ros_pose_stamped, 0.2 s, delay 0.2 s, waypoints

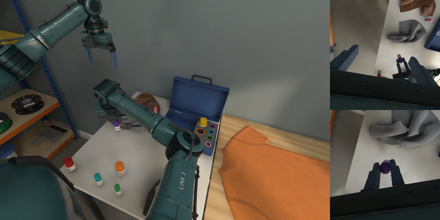R 480 117 118, 29 18 -94, 52 -85 0, 22. L 595 229 309, 0 0 -100, 0 -100 0, 110. Base. Camera 78 -235 605, 73 24 -64, 35 -93 5
right_pose: {position: {x: 0.4802, y: 0.1165, z: 0.1183}, orientation: {x: -0.949, y: -0.265, z: -0.165, w: 0.048}}
right_gripper: {position: 0.0217}
left_pose: {position: {x: 0.5947, y: 0.2292, z: 0.3092}, orientation: {x: 1.000, y: 0.000, z: 0.000, w: 0.000}}
left_gripper: {position: 0.1100}
base: {forward: 0.0000, left: 0.0000, turn_left: 0.000}

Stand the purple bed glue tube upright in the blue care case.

right_pose: {position: {x: 0.5155, y: 0.0230, z: 0.1483}, orientation: {x: -0.965, y: -0.201, z: -0.167, w: 0.035}}
right_gripper: {position: 0.0179}
left_pose: {position: {x: 0.5945, y: 0.2291, z: 0.3097}, orientation: {x: 1.000, y: 0.000, z: 0.000, w: 0.000}}
base: {forward: -0.0004, left: 0.0005, turn_left: -0.001}
